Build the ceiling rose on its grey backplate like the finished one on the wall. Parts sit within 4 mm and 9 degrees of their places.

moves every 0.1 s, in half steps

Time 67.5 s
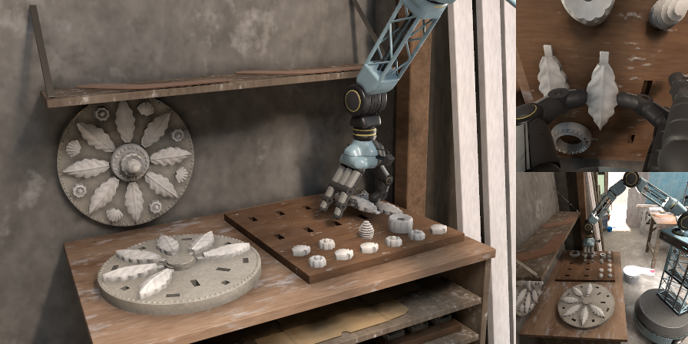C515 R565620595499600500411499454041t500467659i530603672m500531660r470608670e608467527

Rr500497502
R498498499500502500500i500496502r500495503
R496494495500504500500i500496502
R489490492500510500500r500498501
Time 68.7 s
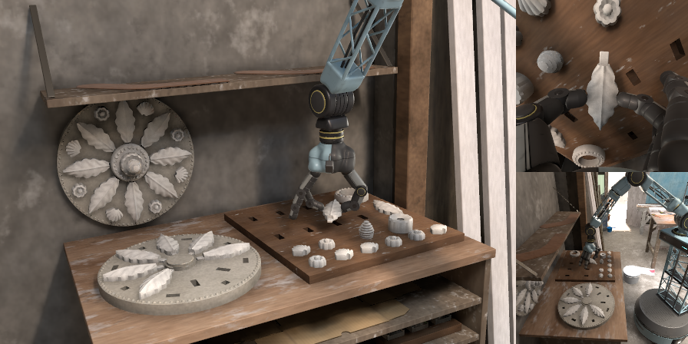C515 R540616574500600501404500528041t500467659i530595677m500531660r470601674e582459511

R418494432501570498500
R417494431500570500500
R419496430502570501500
R421496431502570501500
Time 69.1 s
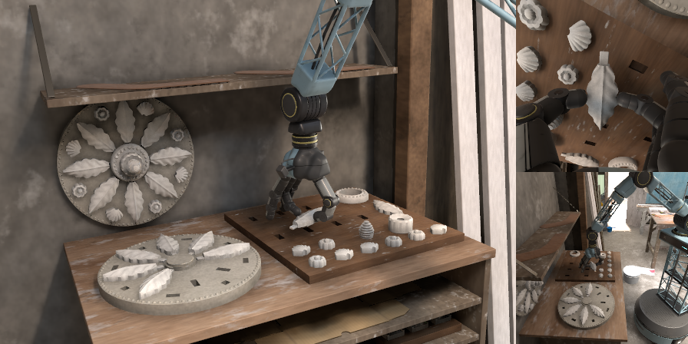C515 R524615559501600501430500572041t500467659i530595677m500531660r470601674e565458498

R418496432502570501500
R419498434502570501500
R420498433502570501500
R420498433502570501500
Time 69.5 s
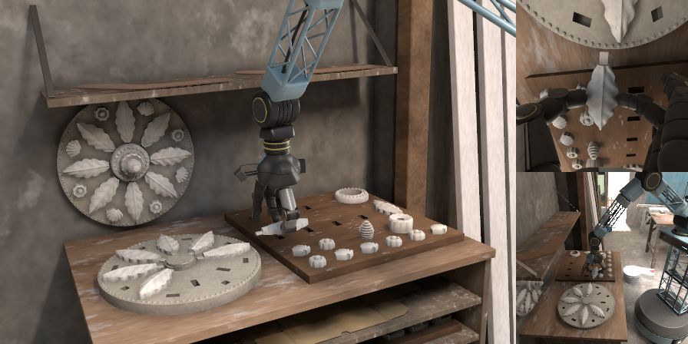C515 R507615545501600502474499597041t500467659i530595677m500531660r470601674e550459482

R420496433502570501500
R420498433502570501500
R420500433502570501500
R418502432502570501500
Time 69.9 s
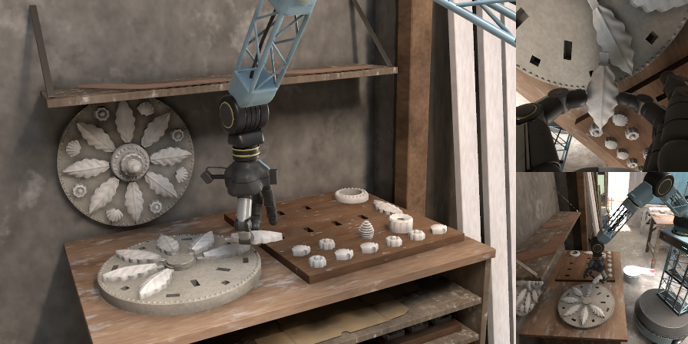C515 R491615531502600502525498597041t500467659i530595677m500531660r470601674e538462466

R418502432502570501500
R420504433502570501500
R422510434504570502500
R424516435504568502500
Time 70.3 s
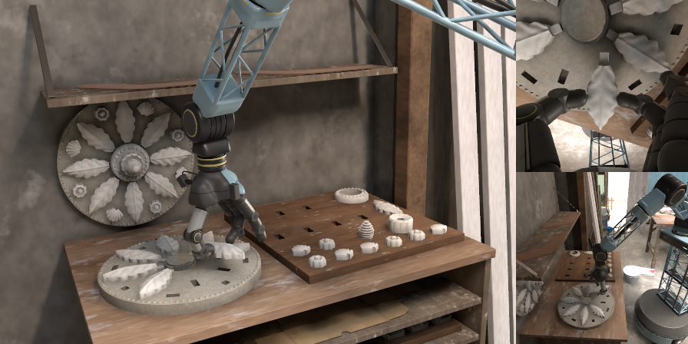C515 R474616517502600502569497572041t500467659i530595677m500531660r470601674e527470449

R432518444502558501500
R447518456502546501500
R468518474502530501500
R485518485502516501500
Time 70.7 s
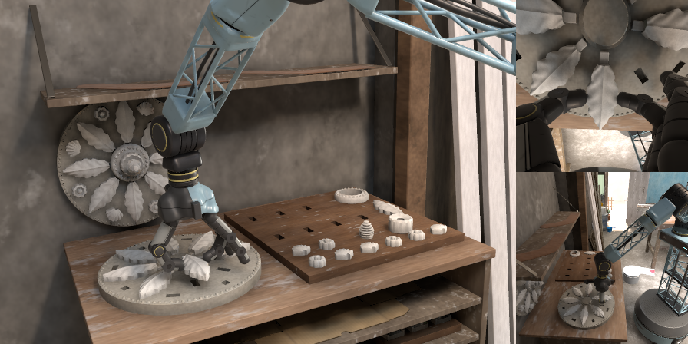C515 R463620507503600503589496545041t500467659i530595677m500531660r470601674e521478439

R496512495
R498504499499500502500
hold
hold
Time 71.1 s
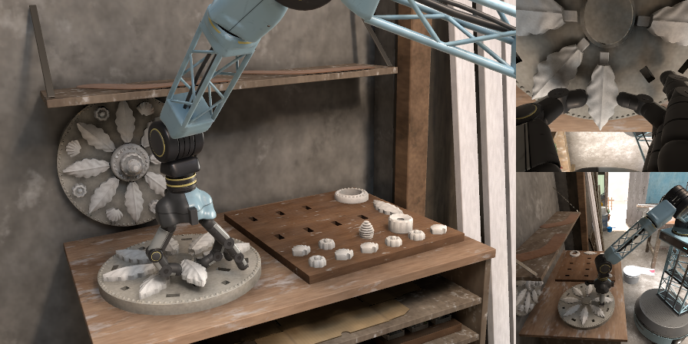C515 R462621507503600503590496543041t500467659i530595677m500531660r470601674e520479438

R504502502m500486495r500499500
R504506502500502500500t500509496m500489496
R504510502t500507496m500491497r500498501
R500510500t500506497m500493497r500497501
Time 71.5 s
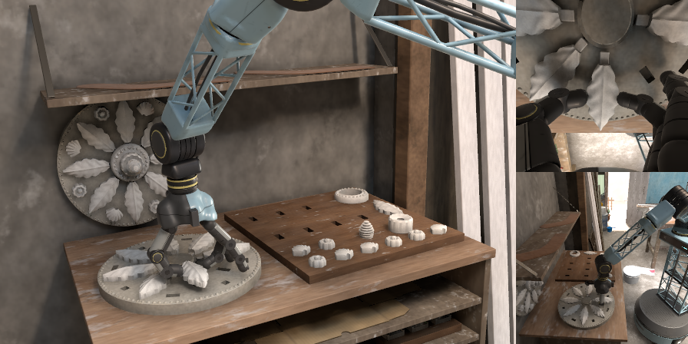C515 R463623507503600503591496542041t500467659i530595677m500532661r470599675e520480439

R500510500t500505497
R500512500i500502499m500494498
R502512501t500504498i500504498m500495498r500502499
R502512501i500506497r500505498
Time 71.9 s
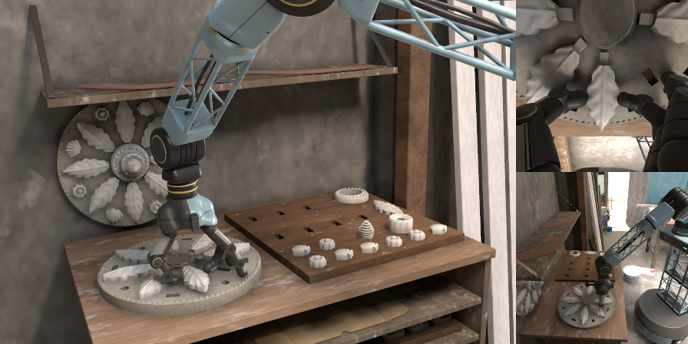C515 R463625507503600503591496542041t500468658i530596676m500532661r470597675e520481439

R502506501i500507496r500506497
Rt500503499i500507496r500506496
Ri500506497m500496498r500506497
R500500500i500505497r500505497
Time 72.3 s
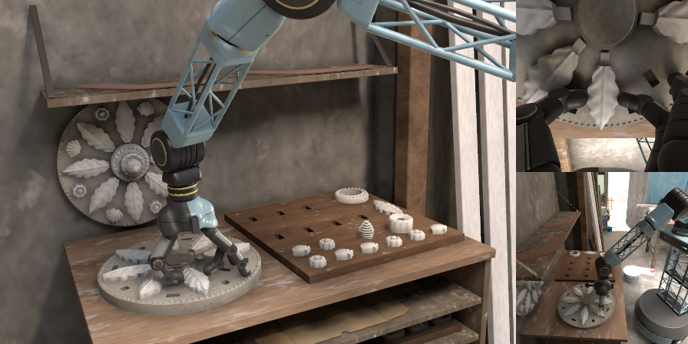C515 R463626507503600503591496542041t500468658i530604672m500532661r470604672e519482439

Rt500502499
R500498500t500501500i500499500m500499500r500498501
R501498503t500499500i500497502m500500501r500497502
Rm500501500
R502496501t500499500m500502500r500498501
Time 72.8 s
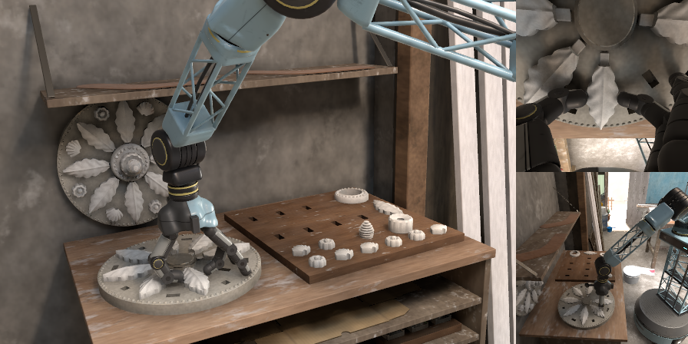C515 R463626507502600503591497542042t500467658i530604672m500532661r470604672e519482440

R504484502t500498500
R508470506500494500500t500499500
R525462520498482499500t500496501i500506496m500503501r500506496
R547464536496468498500i500513491m500502500r500514491
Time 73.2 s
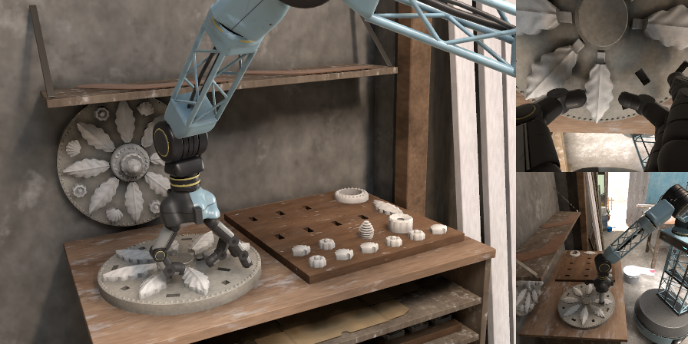C515 R465621509503600503588496547046t500465658i530604672m500534661r470604672e522477441

R568472554496452500500i500516489m500501500r500515490e536452555
R584480567495438502500t500499500i500513491r500513491e545452574
R593488572495430502500i500509493r500509493e552454589
R594492575495430502500i500505496r500506495
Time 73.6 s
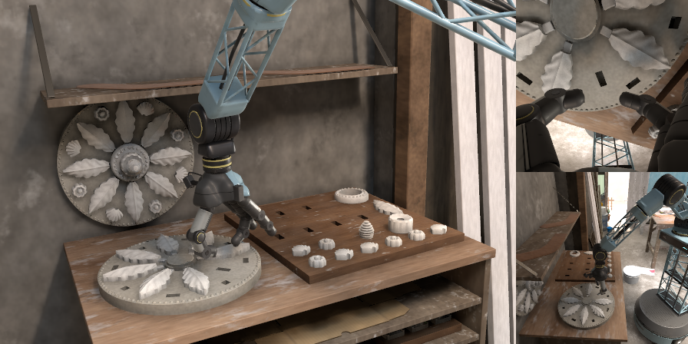C515 R481616522501600501562499579049t500463659i530621660m500535661r470620661e530467455

R596496576495430502500i500503497r500504497
R598498575495430502500i500502498
R599498578495430502500r500501499
R597500577496430503500
